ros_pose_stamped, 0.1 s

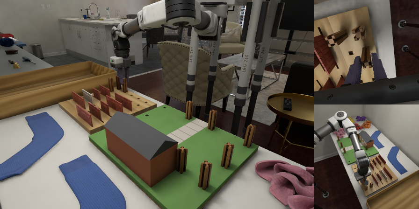R 547 -272 83, 0 -1 -100, -100 9 0, 22. Base. Camera 1141 483 406, -67 -60 -43, -67 74 0
pose: {position: {x: 0.5473, y: -0.2718, z: 0.0830}, orientation: {x: 0.676, y: -0.737, z: 0.002, w: 0.003}}
gripper: {position: 0.0224}
base: {forward: 0.0000, left: 0.0000, turn_left: 0.000}

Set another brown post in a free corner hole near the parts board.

pose: {position: {x: 0.5478, y: -0.2713, z: 0.0830}, orientation: {x: 0.676, y: -0.737, z: 0.001, w: 0.001}}
gripper: {position: 0.0001}
